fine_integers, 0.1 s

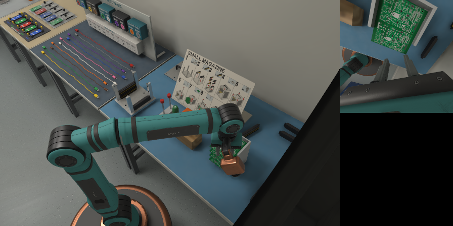R 440 -360 198, 1 1 -100, 48 -88 -1, 39. Base. Camera -101 -608 1142, 47 45 -76, 62 -78 -8
43951,-35966,19833,-30381,-7703,-111,3908,0,0,0

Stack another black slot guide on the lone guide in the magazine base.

45132,-44213,18890,-31272,-3275,1,3908,19,0,0
